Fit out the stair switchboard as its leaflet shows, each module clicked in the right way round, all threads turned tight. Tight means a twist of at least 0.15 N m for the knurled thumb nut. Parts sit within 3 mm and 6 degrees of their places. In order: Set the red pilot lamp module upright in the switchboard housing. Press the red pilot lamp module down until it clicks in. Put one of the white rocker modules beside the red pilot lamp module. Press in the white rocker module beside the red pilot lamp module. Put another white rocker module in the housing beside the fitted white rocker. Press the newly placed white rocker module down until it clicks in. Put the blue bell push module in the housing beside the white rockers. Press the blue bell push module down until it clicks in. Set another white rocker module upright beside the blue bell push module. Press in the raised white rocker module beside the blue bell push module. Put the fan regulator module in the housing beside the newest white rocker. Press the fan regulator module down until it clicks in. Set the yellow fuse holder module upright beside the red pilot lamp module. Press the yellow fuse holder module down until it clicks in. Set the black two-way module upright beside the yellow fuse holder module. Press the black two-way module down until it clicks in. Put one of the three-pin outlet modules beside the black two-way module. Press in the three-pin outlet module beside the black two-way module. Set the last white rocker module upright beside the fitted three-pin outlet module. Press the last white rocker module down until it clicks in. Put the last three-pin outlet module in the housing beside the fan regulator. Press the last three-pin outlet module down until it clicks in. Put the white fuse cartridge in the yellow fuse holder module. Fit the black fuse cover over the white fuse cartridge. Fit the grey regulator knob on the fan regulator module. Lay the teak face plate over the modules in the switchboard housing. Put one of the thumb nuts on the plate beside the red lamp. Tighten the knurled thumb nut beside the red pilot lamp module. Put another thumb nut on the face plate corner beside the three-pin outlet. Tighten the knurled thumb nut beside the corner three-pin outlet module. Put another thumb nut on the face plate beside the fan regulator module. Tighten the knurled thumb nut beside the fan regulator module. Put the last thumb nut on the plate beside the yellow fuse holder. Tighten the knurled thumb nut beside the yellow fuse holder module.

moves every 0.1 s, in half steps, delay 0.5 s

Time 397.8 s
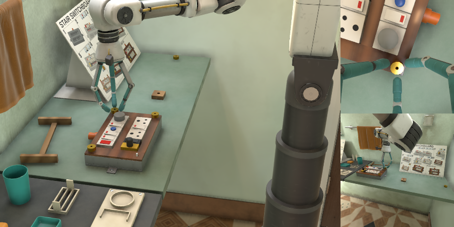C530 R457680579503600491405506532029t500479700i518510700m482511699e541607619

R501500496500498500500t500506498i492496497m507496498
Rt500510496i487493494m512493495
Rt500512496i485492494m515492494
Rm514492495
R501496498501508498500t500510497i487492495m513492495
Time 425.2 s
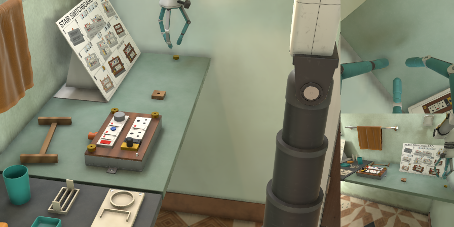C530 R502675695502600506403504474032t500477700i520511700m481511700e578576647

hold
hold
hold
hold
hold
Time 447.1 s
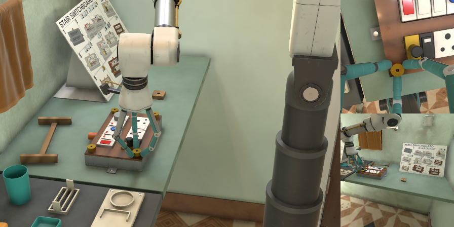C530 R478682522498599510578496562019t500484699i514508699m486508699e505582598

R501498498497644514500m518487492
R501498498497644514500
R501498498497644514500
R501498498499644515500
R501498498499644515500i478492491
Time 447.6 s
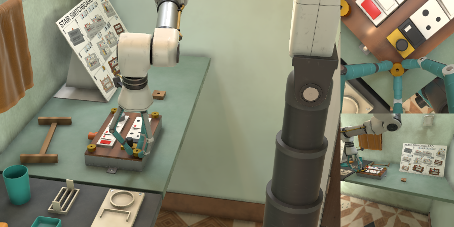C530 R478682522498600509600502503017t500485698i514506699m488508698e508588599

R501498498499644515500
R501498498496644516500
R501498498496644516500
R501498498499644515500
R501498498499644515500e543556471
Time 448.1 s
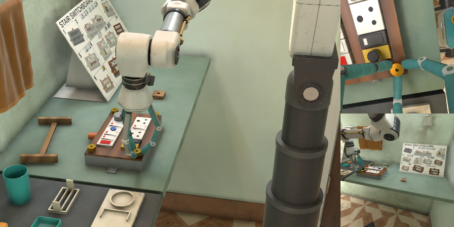C530 R478682522498600509549509413017t500485698i513506699m488508698e515600599

R501496498499644515500
R503496499498618512500t500507498i490495497m510494497
R503494497499572508500t500501500i500499500m501500500
R503492497501506503500t500499500i501500500m500501500
R501488496504436495500t500498500i501501500m499500499
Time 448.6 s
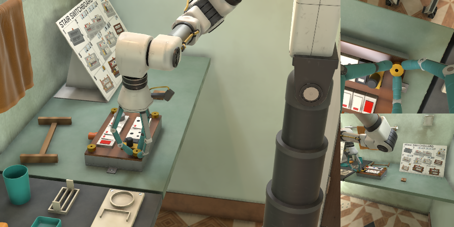C530 R478682522498600509446507416017t500485698i512507698m487507699e525613594

R501488496504388491500t500498500i501501500m499500499
R501488496503364486500t500498500i502501500m499501500
R503492499504358484500i503501500m498501500
R503496499504358484500t500498500i503502500m497502500
R503498499503358486500m498501500
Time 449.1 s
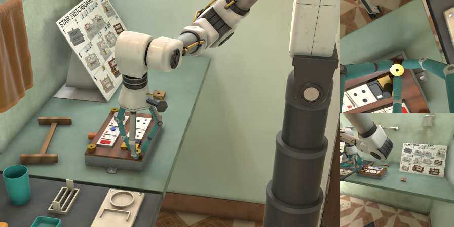C530 R478681522498600509409502458021t500483699i514508699m485509700e531622589

R503498499503358486500
R501498498503356486500t500499501
R501498496504356484500
R501498496504356484500e460434510
R501498496503356486500
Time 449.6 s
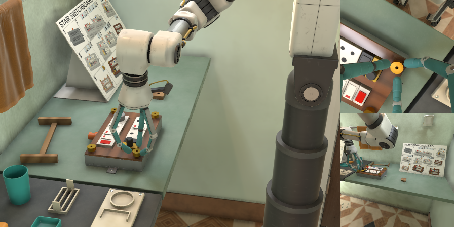C530 R478680522498599510487510401027t500480699i518510699m483510699e522610596

R501498498503356486500
R503502499503356486500
R503504499503356486500
R501506498503356486500
R500506500504382489500t500506500i496498501m503498501
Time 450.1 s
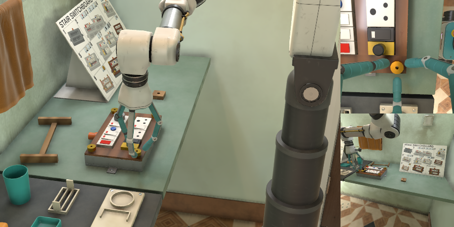C530 R478680522498600510581507443029t500479700i518510699m482510699e513597599

R499506502503428493500
Rt500506500i496498500m504498500
R503502499t500503499i496497499m504498499
Rt500510496i488493495m512493495
Rt500515494i481489492m519489492
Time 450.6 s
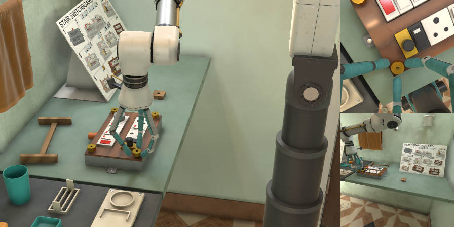C530 R478681522498600509590498544029t500479700i518510699m482510699e506585599

Rt500517493i480489491m520488491
hold
R503498499499508502500t500515495i480489492
R503498499498548506500m520491492
R503498499498594510500
R503498499498626512500
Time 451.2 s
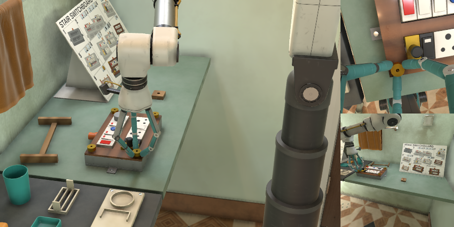C530 R477682522498600510578495562018t500485699i514507699m486508699e505582598

R503498499497640514500i478491492m519489493
R503498499497644514500i477494492m517487493
R503498499497644514500
R503498499497644514500
R501498496497644514500
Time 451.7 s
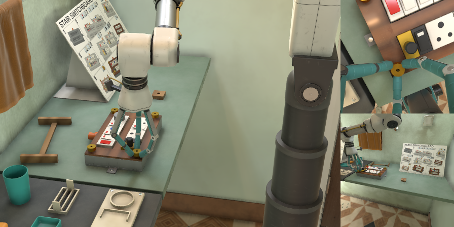C530 R477682522498600509591498542017t500486698i514506699m487508698e506585599

R501498496497644514500i478495492m518486492
R501498496497644514500
R501498496499644515500
R500498496499644515500e539554481
R499498497498644516500
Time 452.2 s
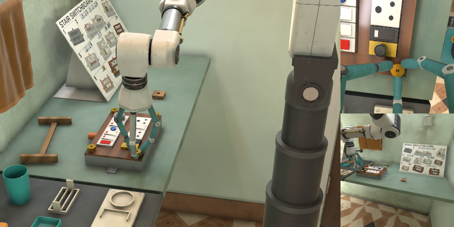C530 R477682523498600509574508434017t500486698i514505699m487508699e513597599

R499498497498644516500
R499498497498644516500
R499498497497636514500t500512496i485495495m516492494
R499496497498596510500t500504499i495498499m506497498
R499494497500544504500t500499500i501500500m500501500
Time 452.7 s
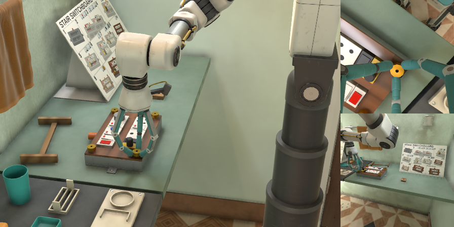C530 R478682522499600509476509403017t500486699i513507698m485506699e522610596

R499490497503470499500t500498500i501501500m499500500
R500486496503412493500t500498500i501501500m499500500e462456533
R501488498504374489500t500498500i501501500m498501500
R503490499505362487500t500498500i502501500
R503494499503358486500i503502500m498502500
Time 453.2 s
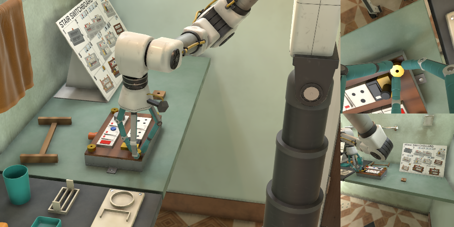C530 R478682522498600509408502461018t500485699i513507699m484507700e532622589

R503496497504358484500t500498500
R503498499504358484500m500502500
R503498499504358484500i501501501
R503498499503358486500t500499501
R501498496503358486500m500501500
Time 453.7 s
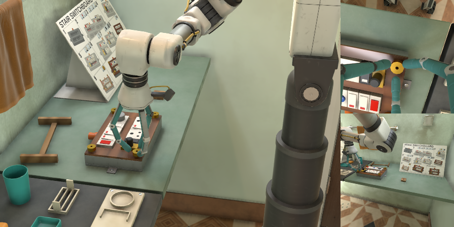C530 R477680522497599510456508411025t500481699i516508699m482508700e525614594

R501498496503358486500t500499500
R501498496503358486500
R503500499503358486500
R502502501503358486500
R502504501504358484500
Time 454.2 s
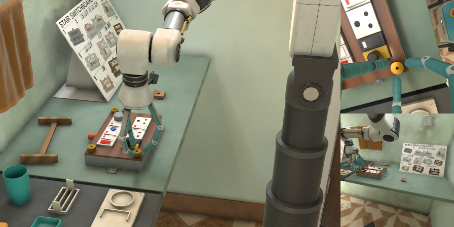C530 R478680522497599510558510419029t500479700i518510700m482510700e516601598

R500506500505364487500t500502500i497498500m503498500
R500506500504404491500t500505500i495497500m505497500
R500506500i495497500
Rt500504500i496498500m504498500
Rt500502499i495498498m505497498
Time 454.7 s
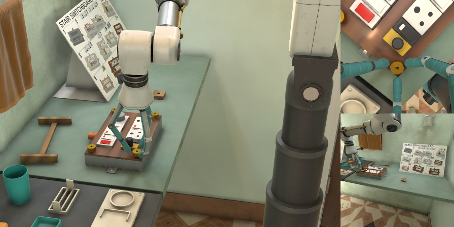C530 R478681522498600509599501511030t500478699i518510700m482511700e509589600

Rt500508497i488493495m512493495
R501500498500500500500t500514495i481489492m520489492
Rt500515495i480488491m521488491
hold
R501498498499526502500
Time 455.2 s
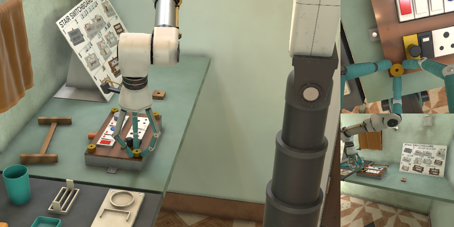C530 R477682523498599510580496560020t500483699i514508700m485508700e505583599

R501498498497570507500
R501498498498612512500
R501498498497634514500
R501498498497640514500i479490491m519487491
R501498498497642514500
R501498498497642514500e530550499
R501498498499642515500
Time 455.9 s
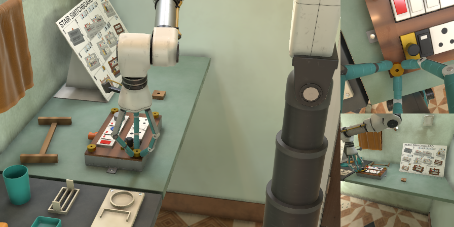C530 R477682523498600509588497547017t500485698i513506699m487508699e506585599

R501498498499642515500
R501498498497642514500
R501498498497644514500i479491492m518486492
R501498498497644514500t500511496i482493493m515488493
R501498498499642515500t500509497i485494495m512490495
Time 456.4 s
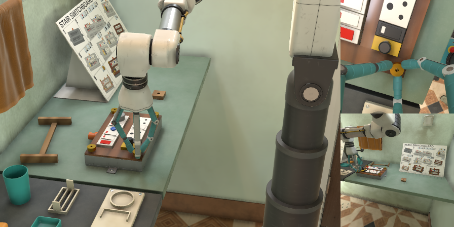C530 R478682522498600509586506449017t500485698i513506699m488508699e513596599

R500498500499642515500
R500498500499642515500i486493495m513492495
R502498501499644515500e546554468
R503496499499618513500t500505499i493497498m507496498
R503494499499572508500t500499500i499500500m500499500
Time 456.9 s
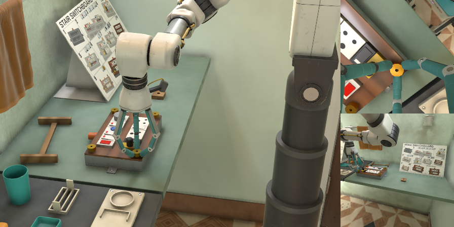C530 R478682522498600509496509400017t500485698i512507699m487507699e521609597

R503492497501506503500i500501500m499500500
R503490497502438494500t500498500i501501500m498500500
R501488496504392491500t500498500
R501490496505368487500t500497500i502501500m498501500
R501492496503362486500t500499500
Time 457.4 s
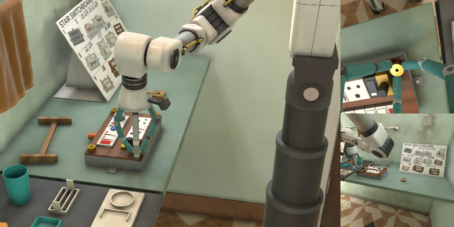C530 R478682522498600509416504446017t500485698i513507699m487508699e531621590

R503494499503360486500i503501500m498501500
R503496499503360486500t500499501i502501500m498501500
R503498499503360486500i502501500
R501498496504362484500t500498500
R501498496504362484500t500499500m500501500
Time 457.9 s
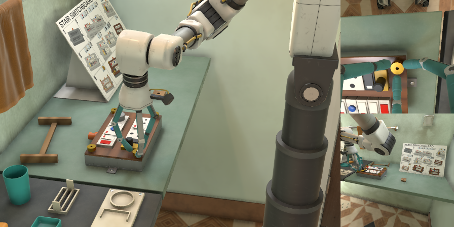C530 R478680522497599510437506422023t500481699i515509699m484509700e526616593

R501498496503360486500
R501498498503360486500
R501500498503360486500
R501502498503360486500
R501504498503360486500
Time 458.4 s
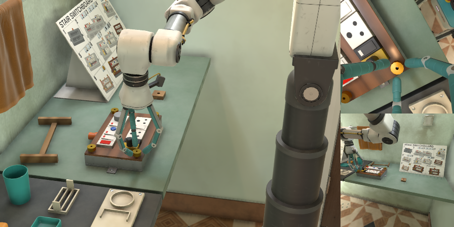C530 R478680522498600510536510407029t500479699i518510699m481510700e517603598

R501504498503360486500
R503504499504386489500t500505500i496498500m505497500
R500506500502430494500
Rt500505500i496498500m505497500
Rt500501500i499500500m501499499
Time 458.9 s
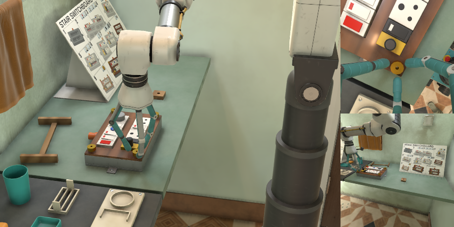C530 R478680522498600510599503485030t500479699i518510699m482511700e510591599

R503500499t500504498i494496498m507496497
Rt500509497i489493496m513493495
Rt500511496i486492494m516492494
R501498498i487493495m514492495
R501498498500508500500
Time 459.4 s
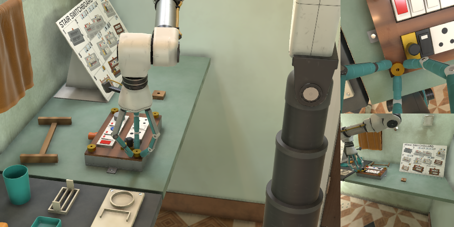C530 R477682522498599510584497554021t500483699i515509699m486508700e506584599

R501498498499546504500
R501498498497590507500t500509497i488492495
R501498498498622512500
R501498498497636514500
R501498498499640515500i487494495e528548500
R503498499497640514500t500511496i484494494m514490494
R503498499497640514500t500513496i482493493m516488493
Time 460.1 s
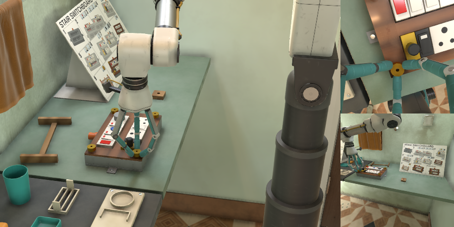C530 R477682522498600509588497548017t500485698i514508699m487508699e507585599

R503498499497640514500t500514495i480491492m518487492
R501498498497640514500t500509497i487495496m512491495
R501498498497640514500
R501498498499640515500
R501498498499640515500t500510497
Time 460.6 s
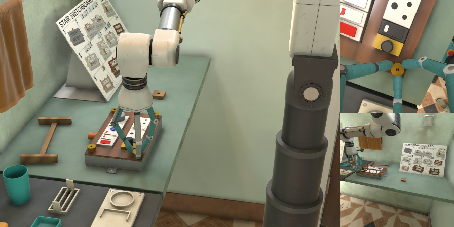C530 R477682522498600509589506455017t500485698i514507699m488508699e512595599

R501498498497640514500
R501498498497640514500
R503498499497640514500e544554470
R503498499499632513500t500507498i490496497m509493497
R503496497500594511500t500502499i497499499m503498499
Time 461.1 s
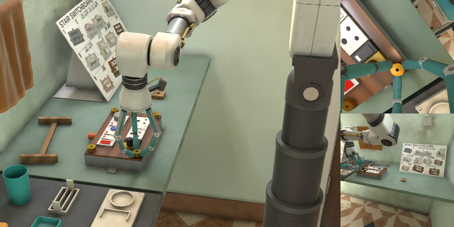C530 R477682522498600509505509401017t500485698i513507698m487507699e521608597

R503494497500542504500t500499500i501500500m500500499
R501490496501472498500t500499500i501500500m499500499
R501488496503418493500t500498500i501501500m499500499
R501488496504386491500t500497500i502501500m499501500
R503490497504374489500
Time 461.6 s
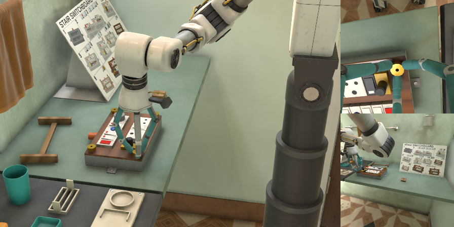C530 R477682522498600509422504438017t500485699i513507698m487507699e530620590

R501494498503370486500t500498500i502501500m497502500
R501496498503370486500t500498501i502501501m497502501
R501498498503370486500
R503498499503370486500
R503498497503370486500i500501500
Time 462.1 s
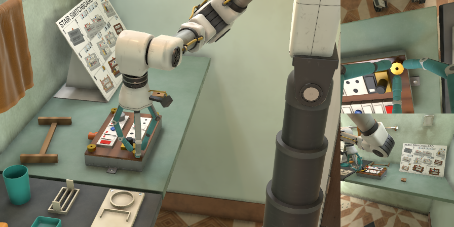C530 R478681522497599510427505431022t500482699i515509699m485508699e528618592

R503498497503370486500
R501498496503370486500
R501498498502370488500
R501500498502368488500
R501502498502368488500
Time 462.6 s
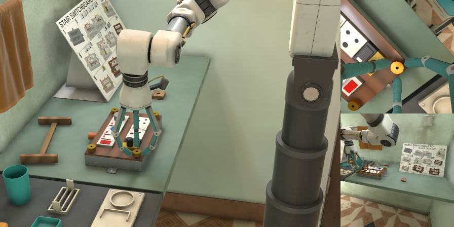C530 R478680522498600510507510401029t500479700i518510700m482511700e519606597

R500504500505370487500
R501506498504378489500t500503500i498498500m503498500e472448500
R500506500503414493500t500505500i496497500m505497500
R500506500500454496500t500505500m505497500
Rt500504500i496498500m504498500
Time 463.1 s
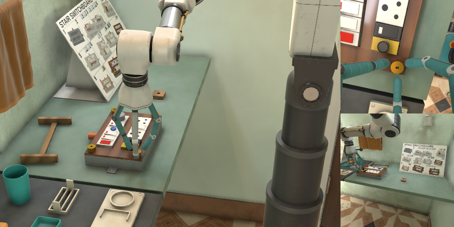C530 R478680522498600509591506459030t500479700i518511699m481511700e512595599

Rt500504498i494497498m506496497
Rt500510496i487492495m514492494
Rt500516494i480488491m521488490
Rt500515495
Rt500512496i484491493m517490493
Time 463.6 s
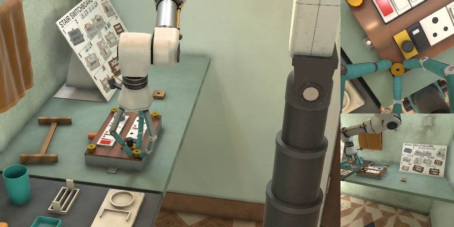C530 R477682522497599510595499532022t500483700i515509699m485509700e507586599

R501498498501526503500t500509497i487493495m513492495
R501498498500570506500
R501498498498612510500
R503498499497634514500
R503498499497640514500
R503498499497640514500t500510497i486493495m514490495
R501498498497642514500t500512496i484492494m516489494
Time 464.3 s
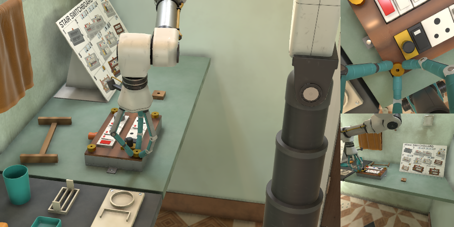C530 R477682522498600509595499532017t500486698i513507699m487508699e507586599

R501498498497642514500t500510497i485493495m514491495
R501498498497642514500t500509497i487494495m513491495
R501498498499642515500
R501498498499642515500i486494495
R501498498499642515500
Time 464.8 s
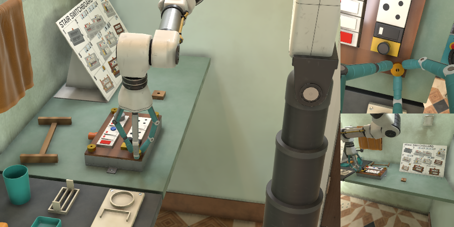C530 R477682522498600509582507444017t500485699i514507699m487508699e514597599

R501498498497642514500
R501498498497642514500e545554472
R501496498498618512500t500505499i493497498m506496498
R503494497501572509500t500500501i500500501m500499500
R503492497499510502500t500499500i501501500m499500500
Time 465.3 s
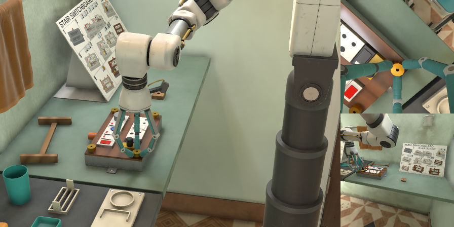C530 R477682522498600509490509401017t500485699i514507698m487508699e522610596

R503490499495448496500t500499500i501501500m499501500
R502492501490408492500t500498499i501502499m499501499
R501496503488388491500t500497499i502502499m498501499
R501502503488402493500t500499500i501501501m500499500
R499508502493440497500t500507499i493496499m508494498
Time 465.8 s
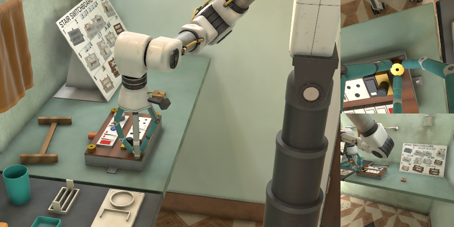C530 R477682522498600509415503448019t500484699i515507699m487508700e530621590

R500508500496474499500t500500501i500501501m501499501
R503506499t500503501i501501501
Rt500503499i494497498m506497498
Rt500510496i485491495m515492494
Rt500509496
